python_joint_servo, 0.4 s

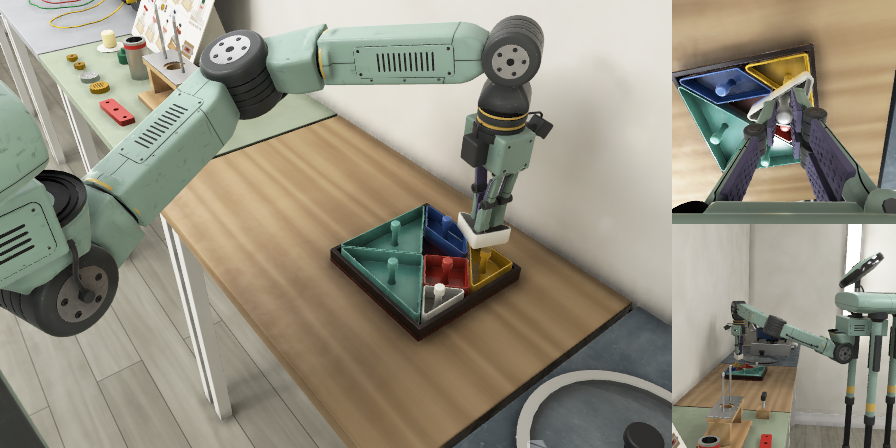R joints -10 110 86 77 71 98 -44, 726 -294 126, 1 -1 -100, -41 -91 0, 13. Torso joints 561. Base. Camera 79 -567 635, 59 52 -62, 65 -76 -1
arm.servo_j([-0.177, 1.924, 1.495, 1.336, 1.247, 1.711, -0.772])
arm.gripper.move(0.013)
torso.move(0.561)
base.move(0.000, 0.000, 0.000)

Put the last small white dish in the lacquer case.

arm.servo_j([-0.355, 1.867, 1.449, 1.521, 1.280, 1.704, -0.375])
arm.gripper.move(0.000)
